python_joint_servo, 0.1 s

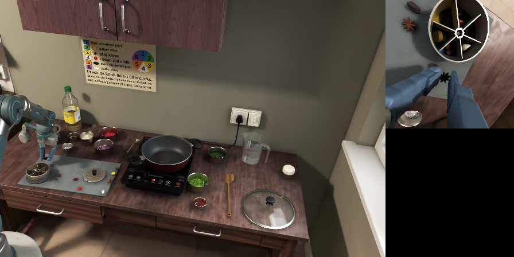R joints 13 49 82 15 49 -6, 674 -104 63, 6 19 -98, 29 94 20, 19. Torso joints 118. Base. Camera -802 -441 1142, 81 -24 -54, -25 -97 5
arm.servo_j([0.234, 0.847, 1.429, 0.261, 0.860, -0.104])
arm.gripper.move(0.019)
torso.move(0.118)
base.move(0.000, 0.000, 0.000)

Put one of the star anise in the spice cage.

arm.servo_j([0.250, 0.679, 1.710, 0.292, 0.711, 0.057])
arm.gripper.move(0.017)
